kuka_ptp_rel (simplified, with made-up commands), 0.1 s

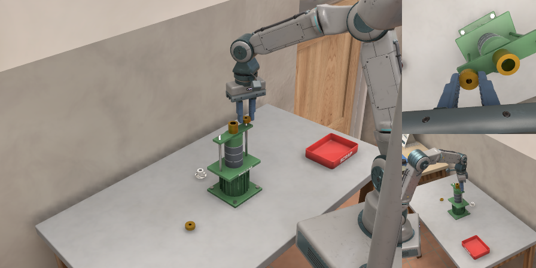R joints 6 22 43 99 -16 65 -139, 487 220 1032, 0 0 -100, -1 100 0, 27. Torso joints 481. Camera -646 733 1719, 82 -26 -51, -34 -94 -6

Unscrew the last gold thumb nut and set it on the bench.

PTP_REL {A1 0.49, A2 -0.83, A3 0.31, A4 -1.00, A5 0.70, A6 1.59, A7 -0.72}
GRIP(0.0)
